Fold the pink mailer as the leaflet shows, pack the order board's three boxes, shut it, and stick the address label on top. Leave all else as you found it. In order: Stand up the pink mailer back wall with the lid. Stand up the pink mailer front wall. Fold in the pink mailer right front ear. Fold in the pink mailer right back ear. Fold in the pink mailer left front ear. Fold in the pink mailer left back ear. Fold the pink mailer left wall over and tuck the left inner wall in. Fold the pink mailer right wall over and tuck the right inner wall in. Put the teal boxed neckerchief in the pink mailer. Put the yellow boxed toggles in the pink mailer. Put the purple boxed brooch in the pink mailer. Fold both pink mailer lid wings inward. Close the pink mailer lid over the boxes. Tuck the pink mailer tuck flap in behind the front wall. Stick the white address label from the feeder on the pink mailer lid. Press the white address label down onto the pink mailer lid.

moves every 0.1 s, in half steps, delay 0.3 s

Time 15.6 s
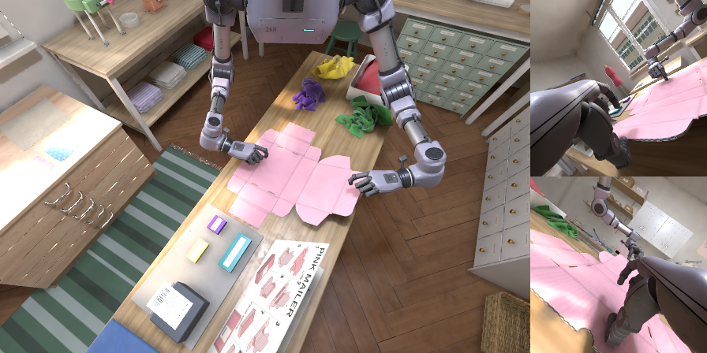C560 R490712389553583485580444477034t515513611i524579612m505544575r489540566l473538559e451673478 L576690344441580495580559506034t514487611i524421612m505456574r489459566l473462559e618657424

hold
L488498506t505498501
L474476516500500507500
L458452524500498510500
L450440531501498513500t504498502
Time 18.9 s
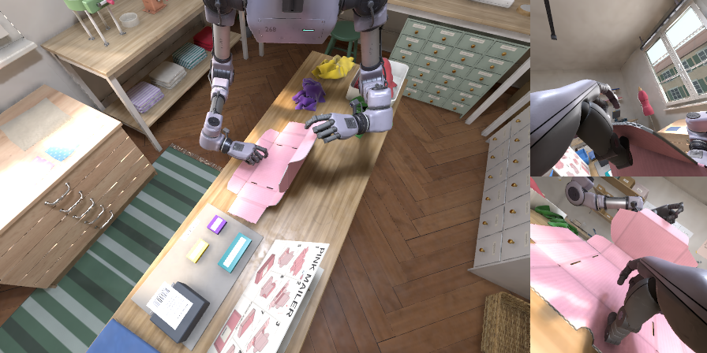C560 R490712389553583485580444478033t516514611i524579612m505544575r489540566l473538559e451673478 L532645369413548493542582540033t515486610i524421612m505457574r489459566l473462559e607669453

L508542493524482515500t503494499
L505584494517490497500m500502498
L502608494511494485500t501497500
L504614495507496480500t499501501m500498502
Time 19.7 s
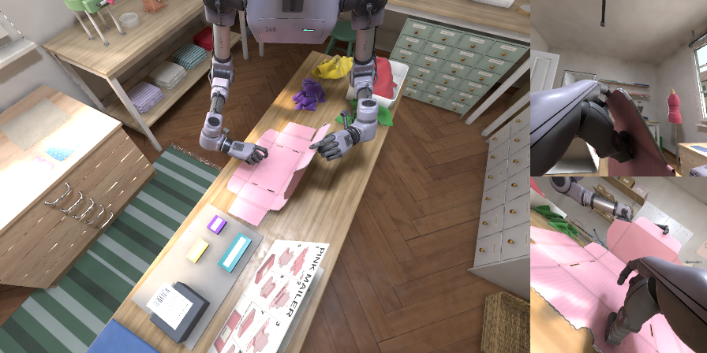C560 R490712389553583484580444478033t515514611i524579612m505544575r489540566l473538559e451673478 L535664365409538483517571568026t518481609i524420612m505459572r489459566l473462559e600670468

L514596491498502486500t500506502
L516598492499500487500t500505501i499508499
L510600493t500501500i498520499
L502586497i497534501
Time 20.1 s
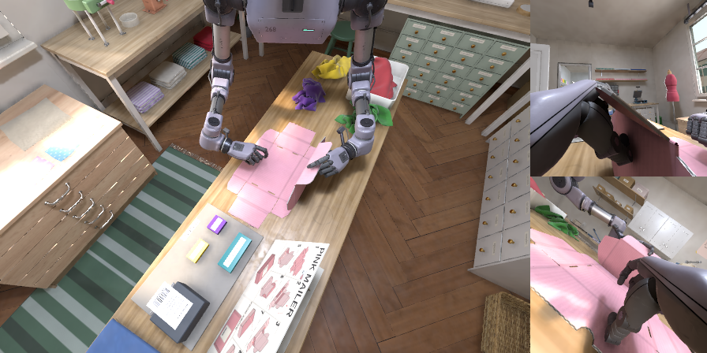C560 R490712389553583484580444478033t515513611i524579612m505544575r489540566l473538559e451672478 L537687363415551485529568567034t516484610i524414613m505457574r489459566l473462559e598671465

L500562500t500498499i496546502
Li495550500m500499502
Rt497491499 Li498520497
Li500497502
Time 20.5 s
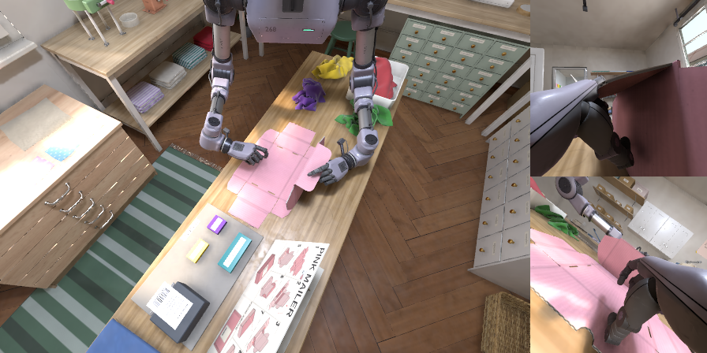C560 R490712389553583484580444478034t516513611i524579612m505544575r489540566l473538559e451673478 L540702362416551484531571564045t516488611i526399611m505457574r489459566l473462559e598672459

Li501490504
Li501489504m500500499
Li501491502
Li501493502
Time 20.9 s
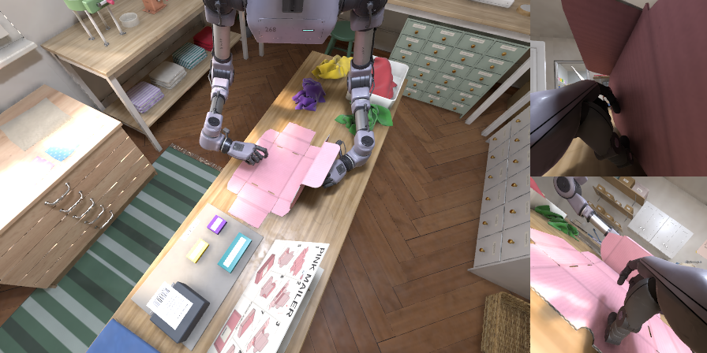C560 R490712389553583485580444478033t515514611i524579612m505544575r489540566l473538559e451673478 L539705362418555484532567567028t516486611i523430610m505457575r489459566l473462559e597672460

L500502503t500503504i501492504
L504502505t499506508i500491508
L507502508t499509512i501487512
L509500509t500509510i501490510
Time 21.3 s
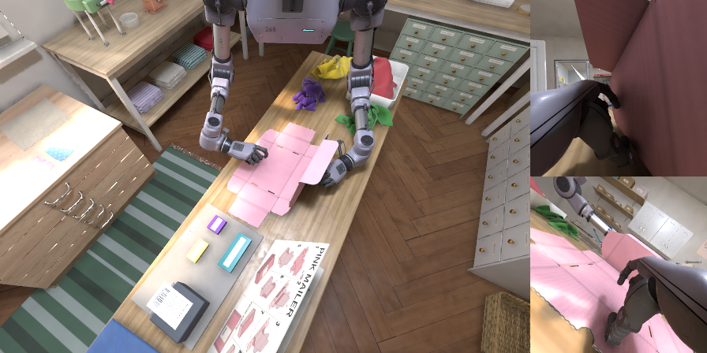C560 R490712389554583484580444478033t515513611i524579612m505544575r489540566l473538559e451673478 L539705362418555484532567567033t516486611i524420613m505457574r489459566l473462559e597672461

L509500509t500510505
L507502508i500499501
L507502508t500504500
L509502509t500502500
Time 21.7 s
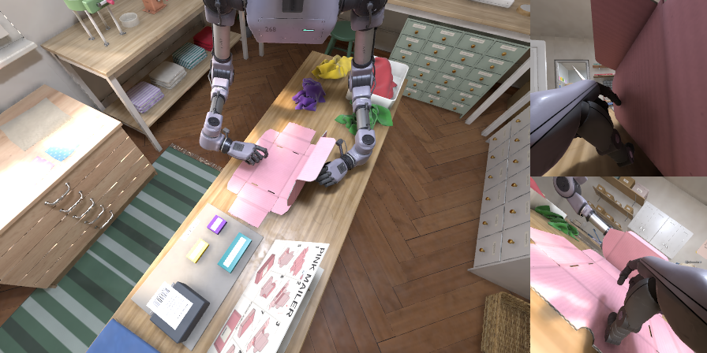C560 R490712389554583484580444478033t515513611i524579612m505544575r489540566l473538559e451673478 L541705363418555484532567567052t515497624i525404626m505457574r489459566l473462559e599671462

L510500510i500501500
L509500509
L509502509i500501500
L509502509i500501500
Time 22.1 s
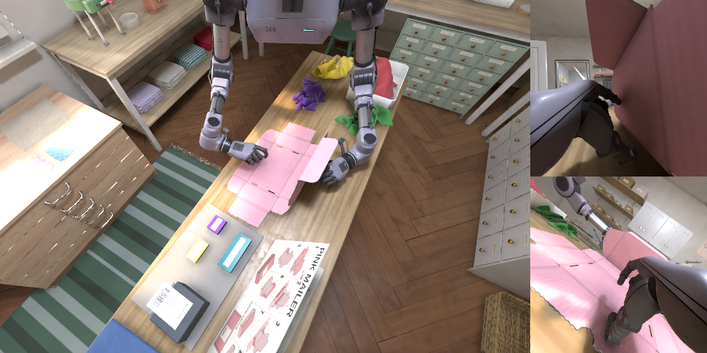C560 R490712389554583484580444478033t515513611i524579612m505544575r489540566l473538559e451673478 L543705365418555484532567567058t515502624i525403626m505457574r489459566l473462559e600671463

L503500510500498500500
L485494511500492500500
Rt498491499 L469488515500488500500
L468482516500492500500i500501499
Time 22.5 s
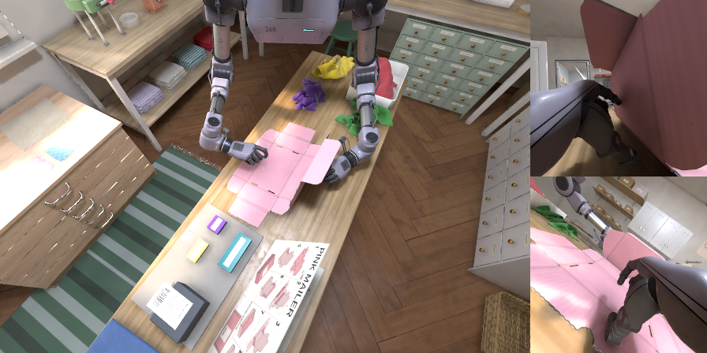C560 R490712389554583484580444478033t515513611i524579612m505544575r489540566l473538559e451673478 L545705366418555484532567567058t515503624i525404626m505457574r489459566l473462559e603670464

L472478514
L473474513500504500500
L471474516500508500500
L467476518500510500500
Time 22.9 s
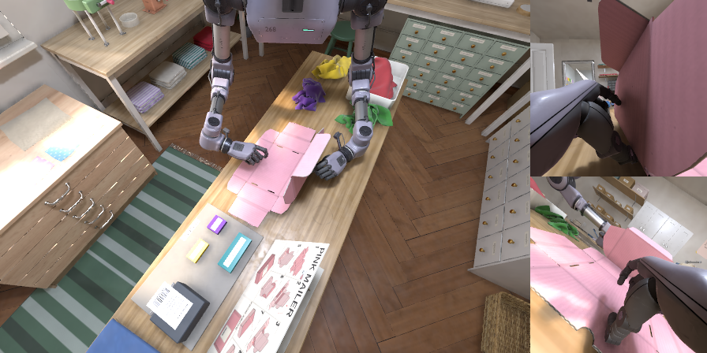C560 R490712389554583484580444478033t515513611i524579612m505544575r489540566l473538559e451673478 L540703369419555479528567569058t515503624i525404626m505457574r489459566l473462559e598670471

L471482516500508500500t502500500
L483492510
L494500505501502498500t503500501i500502501
hold
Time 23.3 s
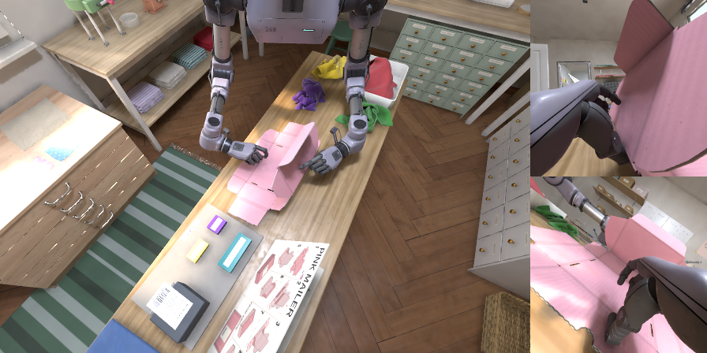C560 R490712389553583485580444478034t516513611i524579612m505544575r489540566l473538559e451673478 L535697372418555483531567567059t513503624i525403625m505457574r489459566l473462559e593671473

hold
Li500503501
R500524503500496497500 L504506498500496500500t502497501i500505501
R503526502503496510500 L521514488500490500500t501492501i499510501m500500498r500500498l500500499
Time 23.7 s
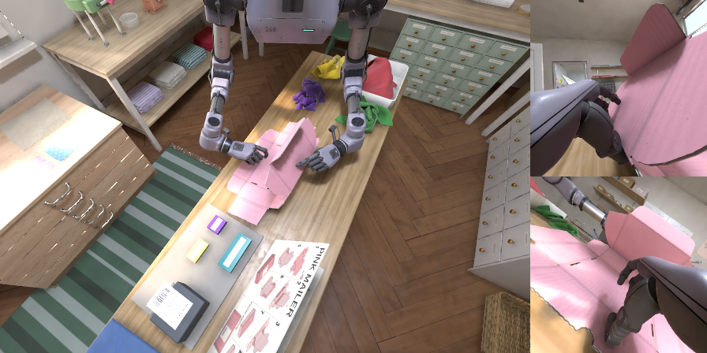C560 R490712389553583484580444478034t516513611i524579612m505544575r489540566l473538559e451673478 L533695373418555485533567567060t514504624i525403625m505457574r489459566l473462559e592671474

R506528502507498520500 L535522483500486500500t501485501i499516501m500500497r500500497l500500497
R506528502510498524500 L529522487500488500500t501483501i499518501m500500497
R503528502507498528500 L520522493501490498500t500490500i499510500m500500497r500500497
R503526502509498529500 L515524493501492498500t500500499i500499500m500500497r500500497l500500498
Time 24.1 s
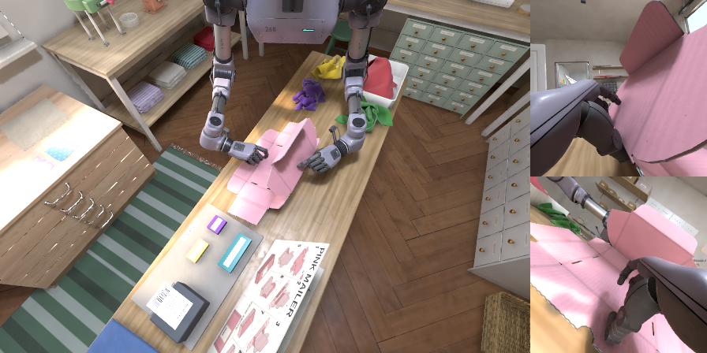C560 R490713389548586486583450478032t516514611i524579612m505544575r489540566l473538559e454673477 L535697372418555482530567567057t515502625i525405626m505457573r489459565l473462559e594671474

R505526504509498529500 L514520495500494500500t500506500i501494500m500500497l500500498
R503528502510498527500 L508512496t500508500i501492500m500500497r500500497l500500498
R500528503513498519500 Lt500508499i501492499m500500506r500501505l500500504
R498530503516498509500 Lt500509499i501489498m500500506
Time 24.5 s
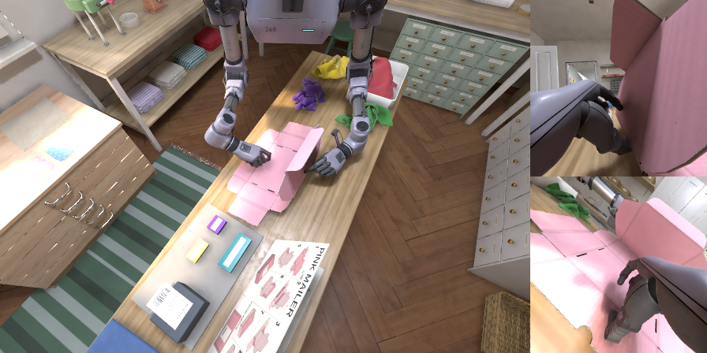C560 R490716389528596492592471475031t516516610i524579612m505544575r489540566l473538559e469674474 L540701369420555476525567570037t515489626i524418627m505456569r489459561l473462556e597670473

R496530502514498501500 Li501489498m500500506l500500504
Rt497489500 Li501492499
hold
Rt496489500
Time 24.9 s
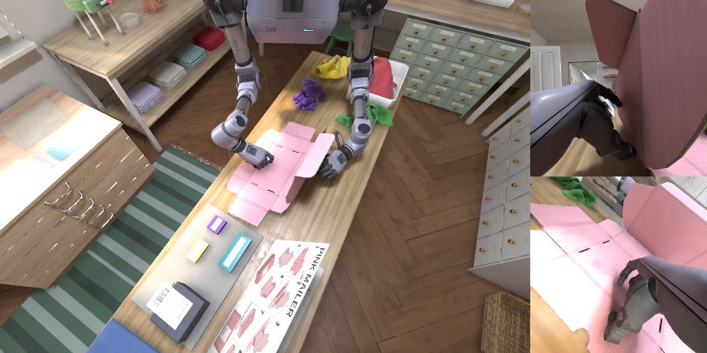C560 R491717389512599502596489474032t516515610i524579612m505544575r489540566l473538559e481673468 L541702368420555475524567570052t515499625i525408626m505457572r489460564l473463558e598670472

Rt495489500
Li500501500
Li500502500
L495500504i500503501
Rt494490500i500500501 L494502505i500503501
Li500503501
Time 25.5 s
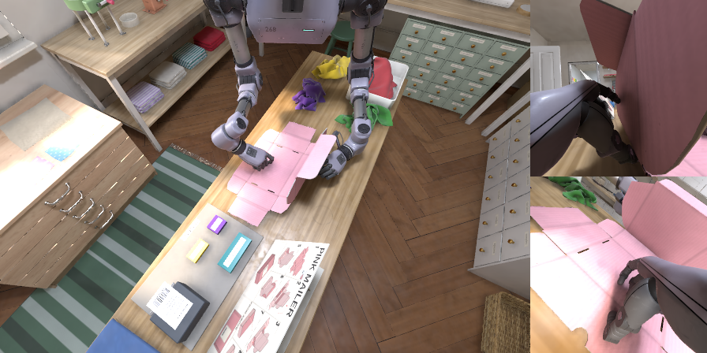C560 R491717388511599505596491474032t517515610i524579612m505544575r489540566l473538559e482673466 L541702368420555475524567570060t515503625i525400625m505457574r489460566l473463559e598670472

L498502503i500503501
Rt494490500 Li500504500
hold
Rt493490500i500501500
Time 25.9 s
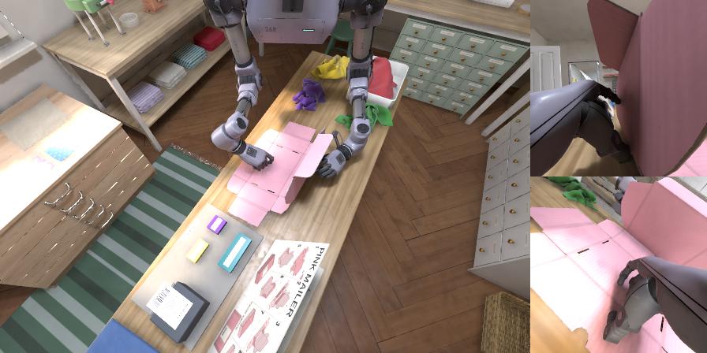C560 R491717388511599505596491473032t517515610i524579612m505544575r489540566l473538559e482673466 L541703368420555475524567570059t515503625i525402626m505457574r489460566l473463559e598670473

L498494503502500501500
L496476505502496504500
L492458507502494504500
L485450511
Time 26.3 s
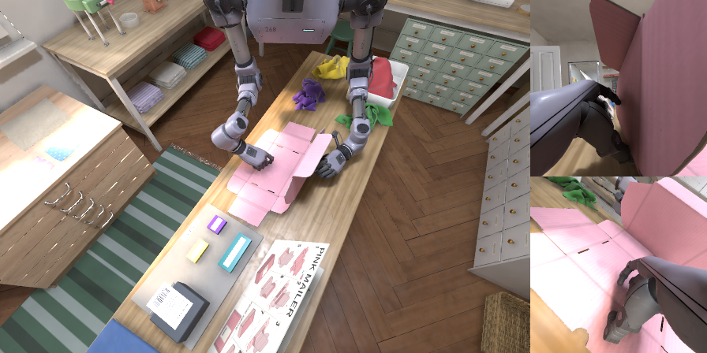C560 R491717388511599505596491473032t517515610i524579612m505544575r489540566l473538559e482673466 L541702368420555475524567570058t515503625i525404625m505457574r489460566l473463559e597670473

R495528506501498496500t493490500 L475450514
R495528506 L470462518500504500500t502499500i500499500
Ri500502503 L467474518502508501500
Ri500502504 L461486519502514501500t504499500i500499500
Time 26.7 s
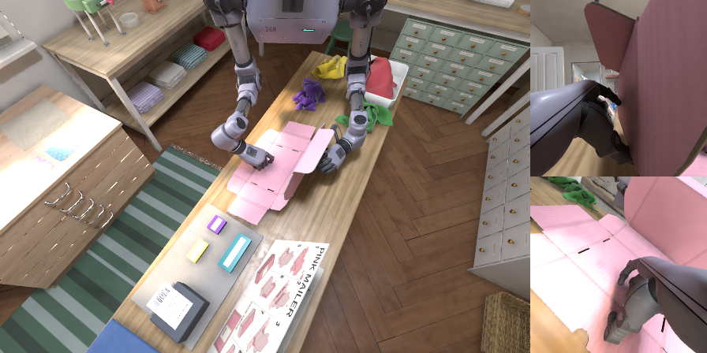C560 R491717389512599505596490473032t516514610i524579610m505544575r489540566l473538559e481673466 L538694370420554473521567571058t513504624i525406625m505457574r489460566l473463559e596670477

Ri500503504 L457496521500518503500t505499500
Ri500504505 L457508521501520506500t507499500
L464516518502516507500t508498501
Ri500504503 L476512512504510505500t509498501
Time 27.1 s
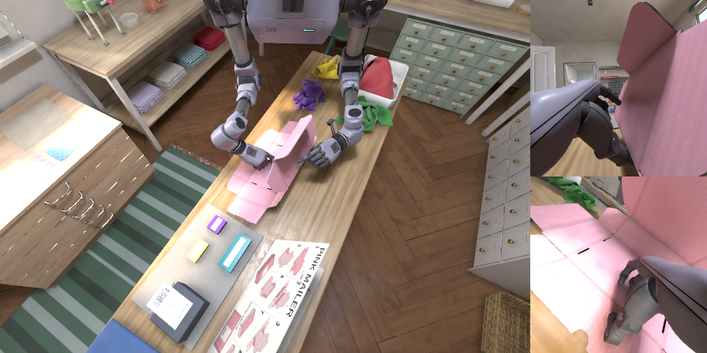C560 R491717389513599505596489474032t516513610i524578611m505544575r489540566l473538559e480673467 L531689374418554481528567569059t511504624i525405625m505457574r489460566l473463559e587671478

Ri500505503 Lt509498501
Rt492491499 Lt508498501
Ri500505503 Lt507498501
hold
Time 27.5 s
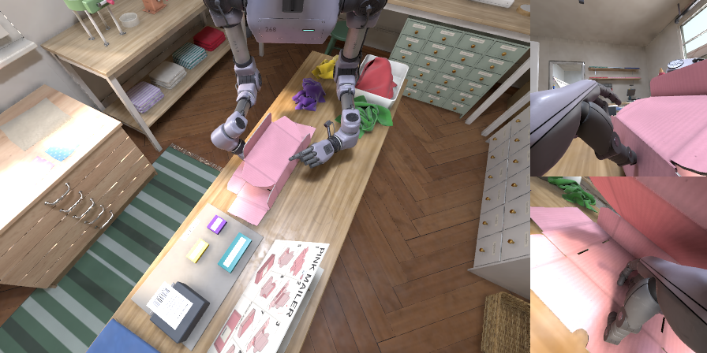C560 R491717389513599505596489473032t516514610i524578612m505544575r489540566l473538559e481673467 L526691377415552489532567567058t513504624i525405625m505457574r489460566l473463559e585672476

Lt505498501
Ri500505502
Ri500506502
L490512507t503498500
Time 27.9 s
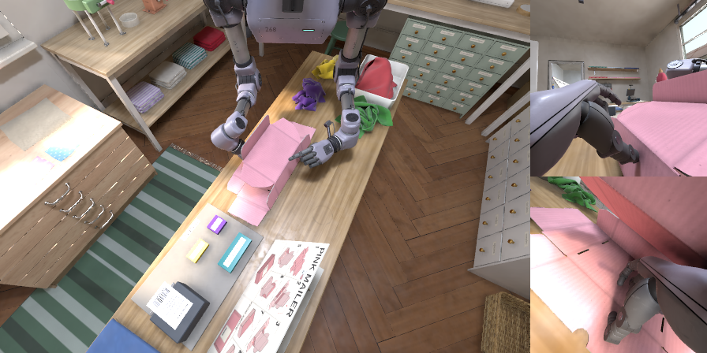C560 R491717389513599505596489473032t516514610i524579613m505544575r489540566l473538559e481673467 L526690377415552489532567567058t517503624i525405625m505457574r489460566l473463559e584672476

L478524513502504504500
Ri500506501 L471534516502506507500
L472538514504508508500t503499500
Ri500502500 L474538516504506508500t502499500
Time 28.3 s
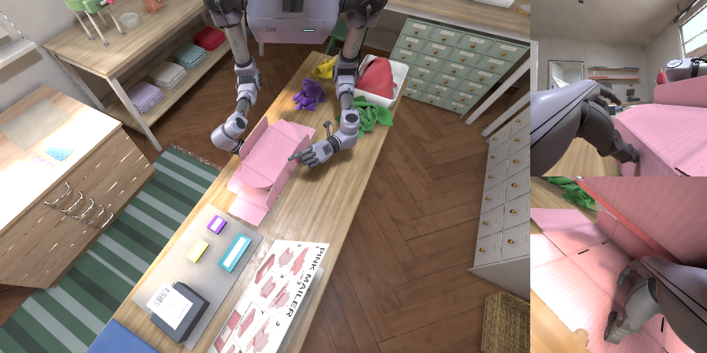C560 R491717389512599505596490473032t516515610i524580613m505544575r489540566l473538559e481673467 L525692377415552489532567567057t517503625i525405625m505457574r489460566l473463559e584672476

Ri500497499 L475530514
Ri500495498 L476526512
L476528512
L473530513t503502501
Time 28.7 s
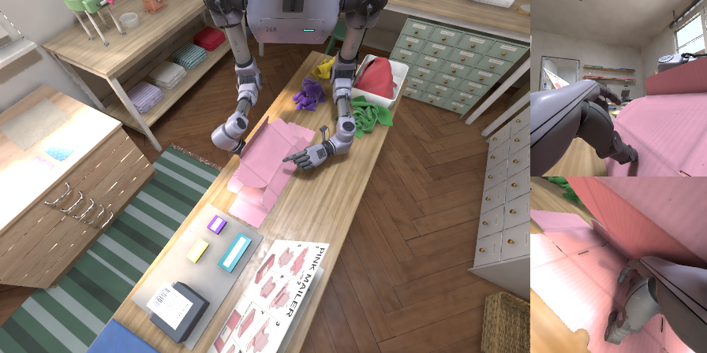C560 R491717389511599505596491473035t515514610i524584614m505544575r489540566l473538559e481673467 L521698380413549495534567566056t515502624i525405625m505457574r489460566l473463559e580672474

Rt495495500 L479530512t500506500
Rt497496500 L483528510t496509499
Lt494512498
Rt499498500 Lt493516498
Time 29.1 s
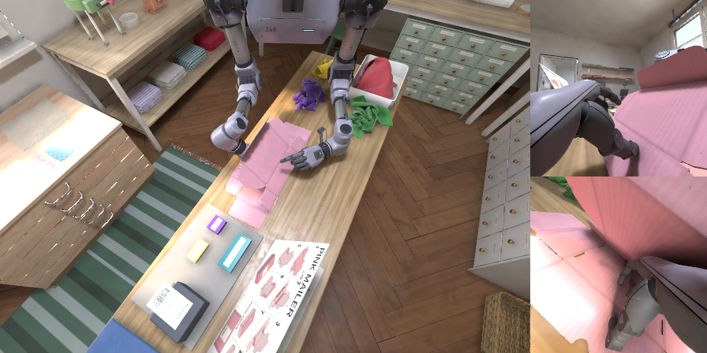C560 R490717388510599505596492474039t512508610i524580612m505544575r489540566l473538559e481673466 L519701381413549496534566567050t522495625i525405625m505457574r489460566l473463559e578672474

Rt500497500 Lt492518498
Lt490519497
Rt500497500 Lt489521496
Rt500497500 Lt488522495
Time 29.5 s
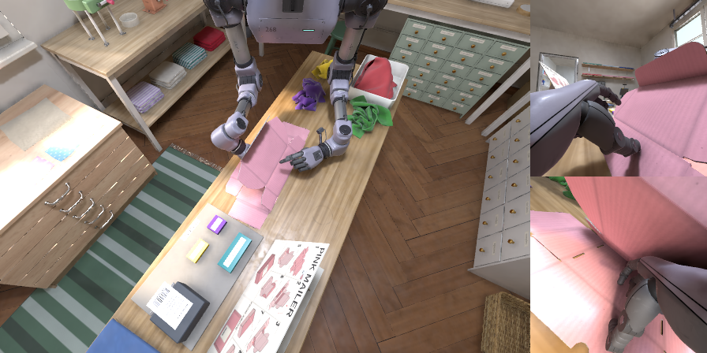C560 R490717388510599505596492474041t512506610i524580612m505544575r489540566l473538559e481673466 L518702381413549497534566567048t524494625i525405625m505457574r489460566l473463559e578672474

L491514509t487523494
Rt501497500 L502496504t485524493
L515478496t484524493
Rt501497500 L527472490496496499500t487518493
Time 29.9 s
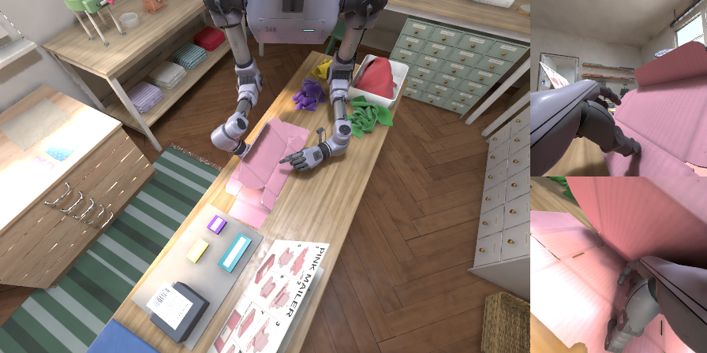C560 R490717388510599505596492474041t513506610i524580612m505544575r489540566l473538559e482673466 L518702381413549496534566567051t523496626i525405625m505457574r489460566l473463559e577673474

L536472484495494496500t494507496
L544482480496492495500t503492503
Rt502497500 L551494478496490495500t508486505
L554506477496480495500t508487505
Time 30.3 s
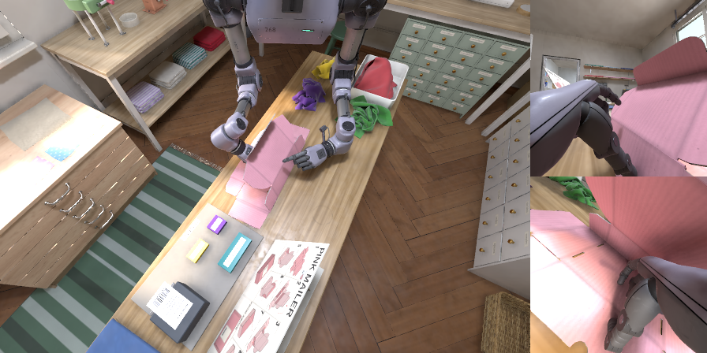C560 R490717388510599505596492474040t513506610i524580612m505544575r489540566l473538559e482673465 L522697378413549494533567567075t506520619i525405625m505457574r489460566l473463559e581673474

L550516482498476496500t505493502
L530514492t503495501
Rt502498500 L512506501500494500500t501499500
Lt501498500
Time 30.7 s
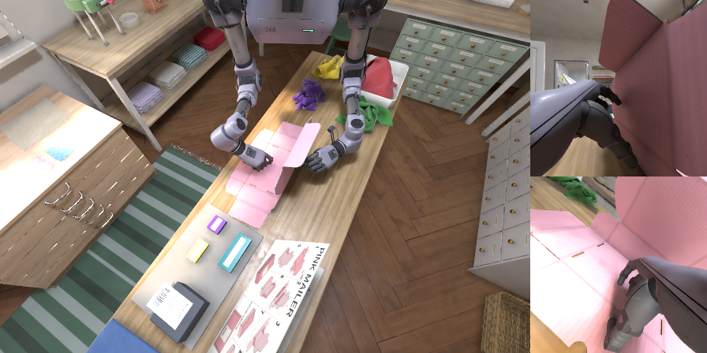C560 R490717388510599505596492474040t514506610i524580612m505544575r489540566l473538559e481673465 L532696372416552483528567569062t513508623i525405625m505457574r489460566l473463559e591671474

Rt502498500
L502502504
Rt503497500 Lt500499500
L504502505
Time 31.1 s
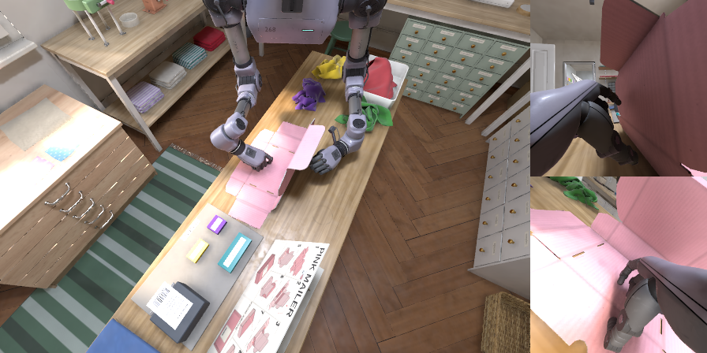C560 R489717388510599505596492474039t514507610i524580612m505544575r489540566l473538559e481673465 L535697371417552479525567570059t515504624i525405625m505457574r489460566l473463559e594670475

L505504506
hold
hold
L504500505
hold
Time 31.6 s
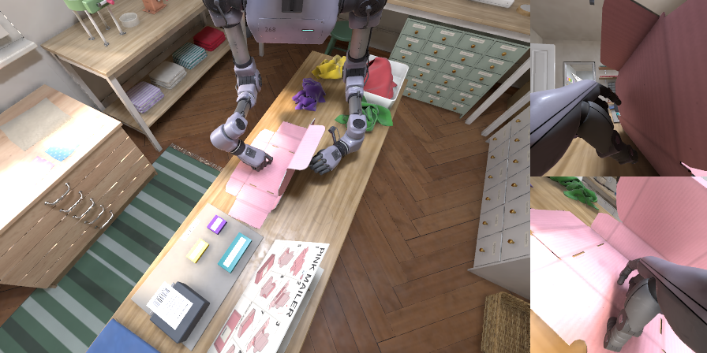C560 R489717387510599505596492474040t514507610i524580612m505544575r489540566l473538559e481673465 L535697371417552479525567570058t515503624i525405625m505457574r489460566l473463559e594670475

R507518515t503497500 L520498500t500497500i500504500
R507496515 L549492494t500493500i499508498
R506474512 L573486489t500491495i499510493
R502456504t502498500 L576482484t500489490i499508493
R494456481501510496500t499506501 L570478489502504494500t500493491i500504493
R488472449502522494500t498508501 L563472509506512485500t500496493i500504493
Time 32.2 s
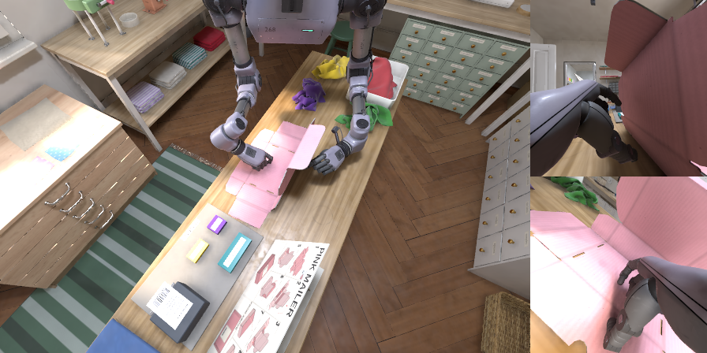C560 R490716389511599506596490475042t516505610i524580612m505544575r489540566l473538559e481673466 L542696370417553480525567570049t515498624i524411624m505457574r489460566l473463559e606668472

R483484428503530492500 L557468524510518480500t500498498i500502499
R479488420502534494500t499504500 L554466527509520477500t500491499i499509499m500500498r500499499l500500499
R479486417502534494500 L554464527509520477500t500499498i500501499m500499500r500500501l500500501
R483488421502534494500 L553464529509518477500t501495499i500506497m500500499r500500499l500500499
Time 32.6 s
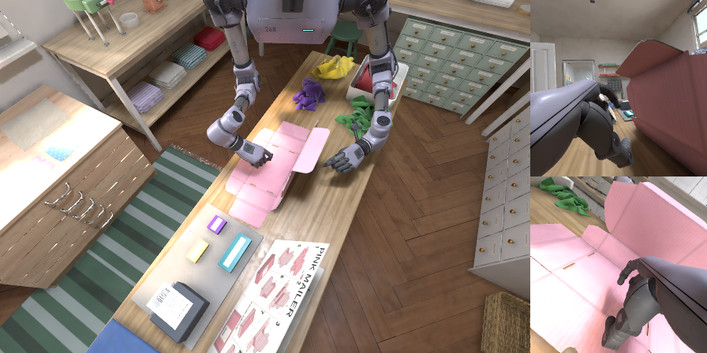C560 R490709385515599505594488467037t516509611i524580612m505544575r489540566l473538559e479674463 L555691370420557484532564570036t515489615i524418616m505457574r489460566l473463559e622660469

R482488420502536494500 L555464530509518477500t501491499i500509497m500500497r500500497l500500498
R482488420502534494500 L556466528509520477500t500502500i500498500m500500501r500500501l500499500
R485490439501526496500 L542474521507516483500t500505498i501494499r500500502l500500501
R491494471 L519488509504508491500t499507498i501492500
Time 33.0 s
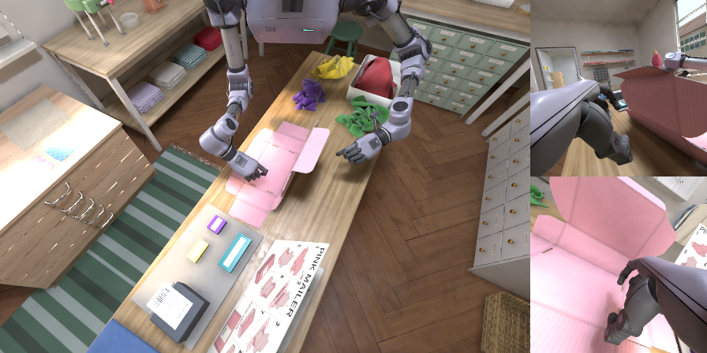C560 R485706367521598503582485445034t515513611i524580612m505544575r489540566l473538559e472674454 L568684377430571499552552568030t515484613i524423614m505456574r489460566l473463559e644640464

R497500498
hold
Lt500501500
L501500498
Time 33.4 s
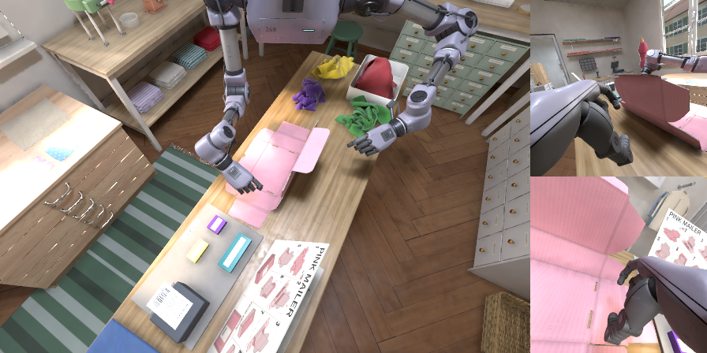C560 R483703355525597501570483431034t515513611i524580612m505544575r489540566l473538559e469673447 L576678381440579510565540565032t516486611i524421612m505456574r489460566l473462559e658616454

hold
L498500499
L498500496
hold
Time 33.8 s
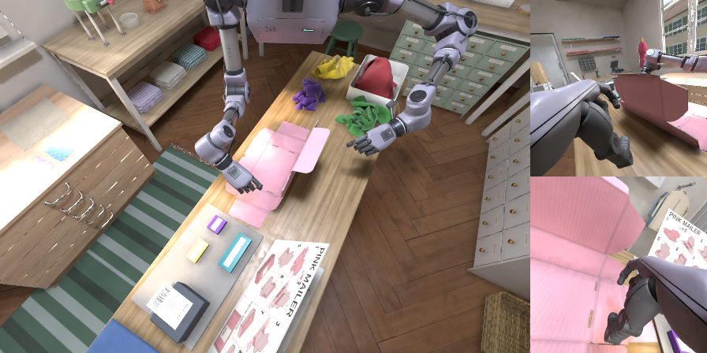C560 R483703355524597500570483431034t515513611i524580612m505544575r489540566l473538559e469673447 L576678381440579510565541565033t515487611i524421613m505456575r489460566l473462559e658616454

hold
hold
B499499501
L500500500 B496494506
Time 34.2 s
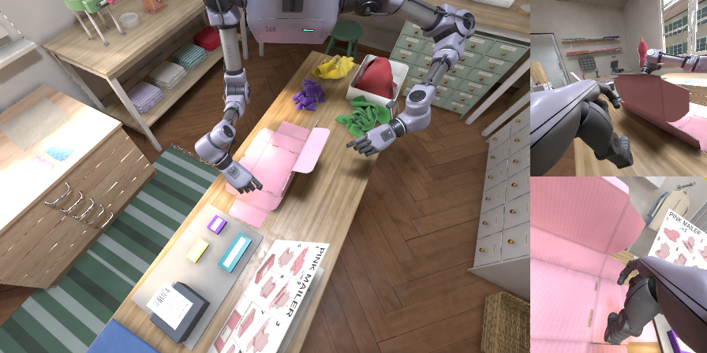C560 R483703355524597500570483431034t515513611i524580612m505544575r489540566l473538559e469673447 L576678381440579510565541565033t515487611i524421613m505456575r489460566l473462559e657618454

B491486515
B485477525
B480469534
B476461543
B473454550
